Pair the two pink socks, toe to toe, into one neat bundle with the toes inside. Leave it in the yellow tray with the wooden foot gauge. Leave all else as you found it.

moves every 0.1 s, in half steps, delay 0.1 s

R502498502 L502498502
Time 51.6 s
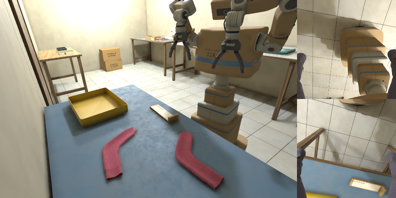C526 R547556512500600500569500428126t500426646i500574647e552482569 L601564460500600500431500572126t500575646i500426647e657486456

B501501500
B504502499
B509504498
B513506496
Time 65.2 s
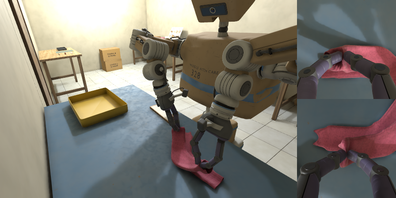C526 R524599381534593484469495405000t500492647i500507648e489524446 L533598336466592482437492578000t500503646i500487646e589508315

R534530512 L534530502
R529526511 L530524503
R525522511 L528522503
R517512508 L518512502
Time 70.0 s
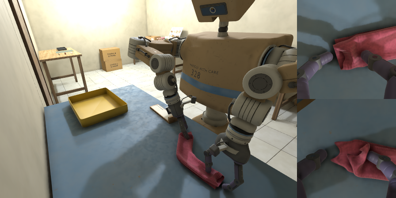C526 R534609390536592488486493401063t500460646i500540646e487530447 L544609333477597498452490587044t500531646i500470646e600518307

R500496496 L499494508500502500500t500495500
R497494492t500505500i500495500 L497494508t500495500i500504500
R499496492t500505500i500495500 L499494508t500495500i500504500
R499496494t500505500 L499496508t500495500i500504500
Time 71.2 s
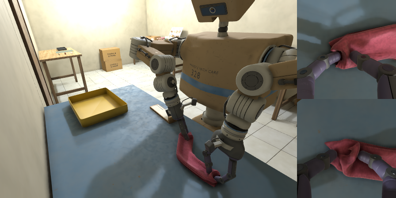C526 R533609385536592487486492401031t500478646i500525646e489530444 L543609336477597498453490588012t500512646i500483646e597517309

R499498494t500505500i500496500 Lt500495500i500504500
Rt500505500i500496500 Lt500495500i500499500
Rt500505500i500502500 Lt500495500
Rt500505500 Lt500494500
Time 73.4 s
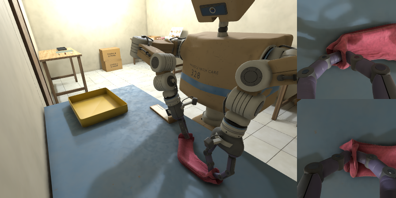C526 R533607384536592487486492401001t500500644i500518645e490528443 L542606337477597498453490588000t500503645i500486646e597515309

R504450496 L499450510
R502462498 L501464508
R500480500 L501480506
hold
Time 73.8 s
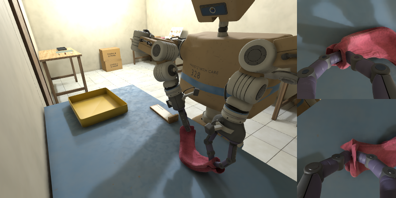C526 R533597382536592487486492401001t500500644i500518645e492522443 L542597339477597498453490587000t500503645i500486646e599510311

hold
hold
R498476504 L496476504
R489454505500500504500 L489454505498498502500
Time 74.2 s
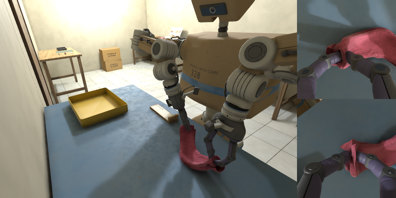C526 R533596382536592487486492401001t500500644i500518645e492522443 L542596339477597498453490588000t500503645i500486646e599509311

R465438508501498510500 L469440511497496506500e490462523
R441436512502496516500 L448438518495494509500
R415450517502494522500 L424450522491490513500
R397468519503492526500e521450512 L408466524490488515500
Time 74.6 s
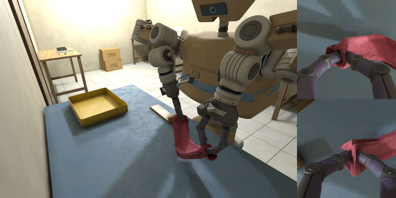C526 R524584383528595488489491401001t500500644i500518645e494513446 L534584341473596495450491586000t500503645i500486646e597502315

R392476520503492528500 L402478527490490517500
R394476520501494530500 L404480527490490517500
R394478520501494532500 L404478527488488517500
R394478520501494530500 L404478527488488517500
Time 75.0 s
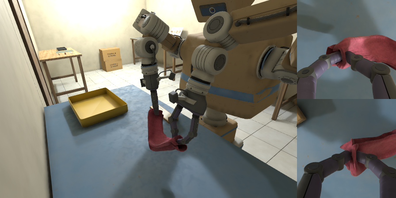C526 R497579387507599491497491400001t500500644i500518645e498502449 L510579346462591483443491582000t500503645i500486646e578498328

R394478520501494530500 L402478527488490517500
R394480520501492530500 L404480527488490517500
R392478520499492530500 L402480527488488517500
R392478522499494530500 L402478527488488517500
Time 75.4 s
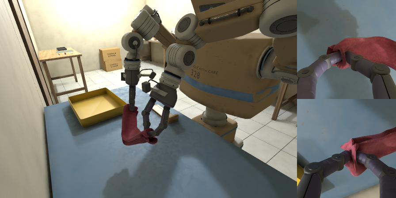C526 R477575390489599492503492400001t500500644i500518645e499500450 L492576350455586474438491578000t500503645i500486646e567498339

R396480521499494530500 L404478527488490517500
R403480519499494528500 L412480524488490517500
R421482515499494524500 L430484518489492513500
R445488512498496518500 L449488514491494511500
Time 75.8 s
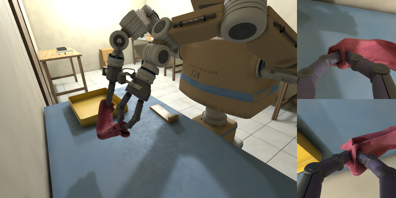C526 R454571394471595490509492401001t500501644i500518645e498500452 L472572355449578464433491574000t500503645i500486646e555502355

R474492505499498510500 L474490505
R494496503 L494494501
Lt500478486
hold
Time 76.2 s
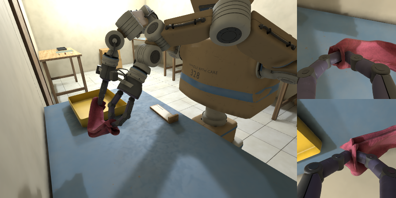C526 R448570395465593489511492401001t500501644i500518645e497500453 L467570356447575461432491573000t500503645i500486646e552504363

hold
hold
L504498500
R506498499 L506500497
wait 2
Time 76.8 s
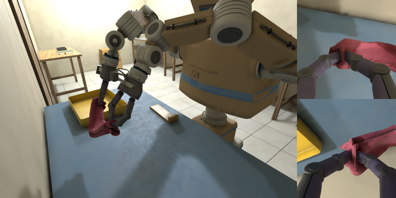C526 R449570394465593489511492401001t500501644i500518645e497500452 L467571356447575461432491573000t500502645i500486646e552504362

hold
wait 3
Le493514495
Le489526487
Le488530483
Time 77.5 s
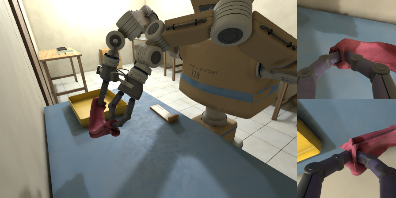C526 R449570394465593489511492401001t500501644i500518645e497500452 L467571356447575461432491573000t500502645i500486646e551505362

Le489526487
hold
hold
hold
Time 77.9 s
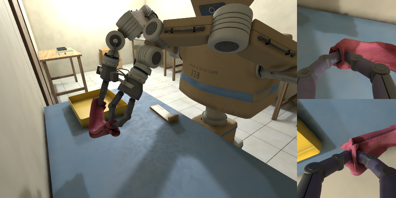C526 R449570394465593489511492401001t500501644i500518645e497500452 L467571356447575461432491573000t500502645i500486646e550509359

B501499499
B501492494
B501480484
B500467474
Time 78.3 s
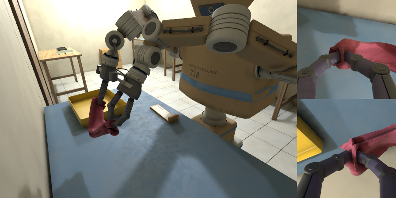C526 R448570397465593490510493401001t500501644i500518645e496500454 L465571358447575462433490574000t500502645i500486646e549509360

B500455464
B500446457
B501439451
B500435448
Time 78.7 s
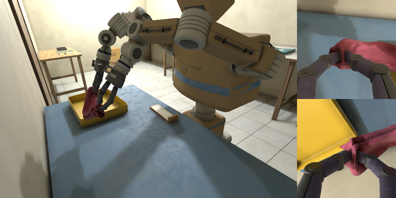C526 R431570435464593494497492400001t500501644i500518645e487500487 L444571395442575469443490582000t500502645i500486646e526509387

B500436448
B500439450
B500444455
B500454463
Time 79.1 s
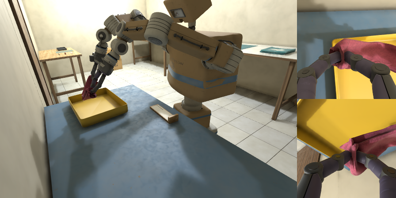C526 R420570476463593499484492402001t500500644i500518645e482500515 L427571434439575476454491588000t500502645i500486646e510509410

B501466472
B501477482
hold
hold
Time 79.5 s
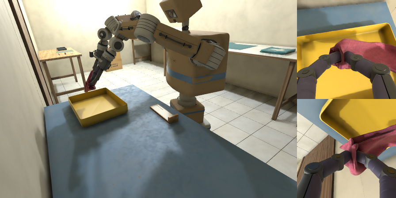C526 R416570498463593501477492403001t500500644i500518645e481500536 L420571456437575481461491591000t500502645i500486646e500509430

hold
hold
hold
hold
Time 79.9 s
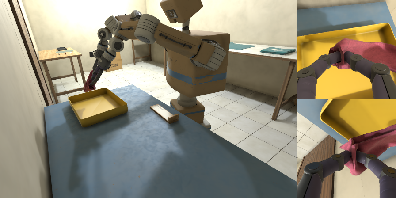C526 R416570498463593501477492403001t500500644i500518645e481500537 L421571455437575481461491591000t500502645i500485646e500509431

hold
hold
hold
hold
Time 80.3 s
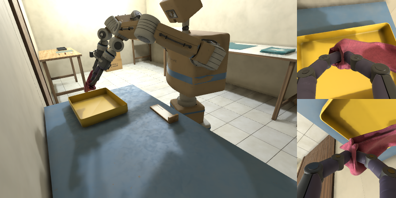C526 R416570498463593501477492403001t500500644i500518645e481500537 L421571455437575481461491591000t500502645i500485646e500509431

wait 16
R502514502 L502514500
R500534504 L500534500
R499556506500500502500 L496554500
R499570508 L494568503500500502500
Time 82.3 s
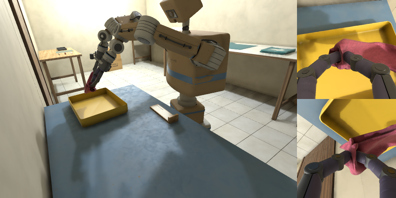C526 R416574498463593501477492403001t500500644i500518645e480501537 L420574455437575481461491591000t500502645i500485647e499511430

R501576508 L496574502
R505574510 L500574502500500500500
R513562509500500496500 L512566499502500496500
R523544508499500490500 L526554495505502491500
